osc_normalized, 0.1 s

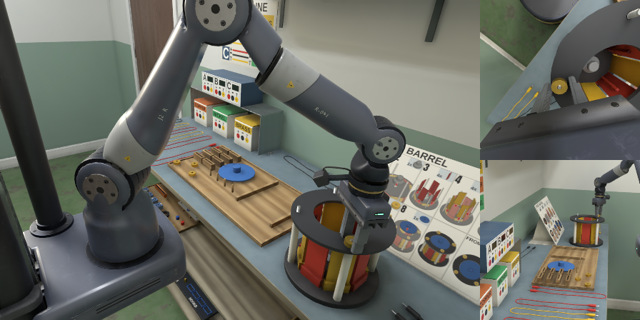R 418 -327 188, 0 0 -100, 50 87 0, 36. Base. Camera -73 -557 605, 56 70 -45, 79 -61 4

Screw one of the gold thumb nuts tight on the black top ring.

[0.000, 0.000, 0.000, 0.000, 0.000, 0.266, 0.34, 0.000, 0.000, 0.000]
